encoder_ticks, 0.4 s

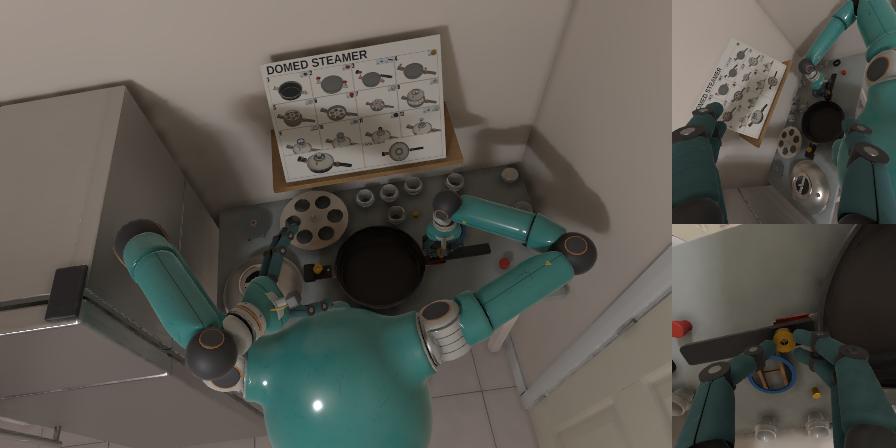R joints 67 94 -50 131 -84 85 155, 345 -315 949, -1 -1 -100, 17 99 -1, 17, tips 0 -17 144, 12 18 146, -12 17 146. L joints 160 48 -24 117 -68 110 -48, 102 10 1434, 70 -55 -45, -67 -29 -68, 126, tips 0 75 145, 12 -74 147, -12 -74 147. Torso joints 461. Base. Camera -279 -93 2178, 53 5 -85, -11 -99 -12
2807,3117,1475,3537,1097,3015,3814,17,0,-17,144,12,18,146,-12,17,146,3868,2599,1780,3381,1277,3296,1505,126,0,75,145,12,-74,147,-12,-74,147,461,0,0,2048

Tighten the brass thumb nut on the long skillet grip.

2806,3116,1475,3538,1095,3014,3816,33,0,-25,145,12,24,146,-12,24,146,3869,2600,1780,3381,1277,3296,1505,126,0,75,145,12,-74,147,-12,-74,147,461,0,0,2048
